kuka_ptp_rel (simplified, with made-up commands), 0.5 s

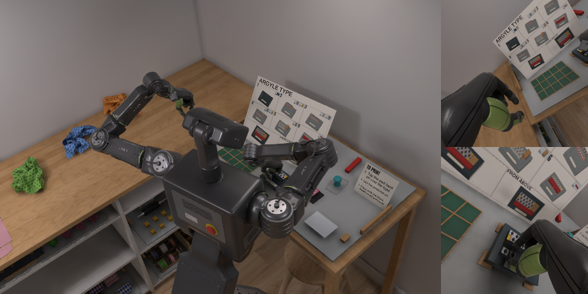R joints 90 1 -110 101 -125 88 -57, 424 58 55, -4 0 -100, 96 -28 -4, 2, tips 15 34 124, 16 57 126, 7 45 64, -10 43 57, -22 42 52. L joints 134 98 -97 122 -82 87 -168, 342 396 316, 0 -1 -100, -96 26 -1, 5, tips 15 -32 124, 16 -62 126, 6 -43 74, -10 -40 66, -21 -39 60. Torso joints 456. Base. Camera -663 -673 1438, 55 50 -67, 59 -80 -11

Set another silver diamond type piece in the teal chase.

R: PTP_REL {A1 -0.17, A2 -0.34, A3 -0.05, A4 -0.47, A5 -0.05, A6 -0.09, A7 -0.05}
R: GRIP(0.3)
R: SET_thumb({thumb_x -1.0, thumb_y -5.4, thumb_z 1.7})
R: SET_index({index_x -1.0, index_y 5.8, index_z 2.6})
L: GRIP(5.0)
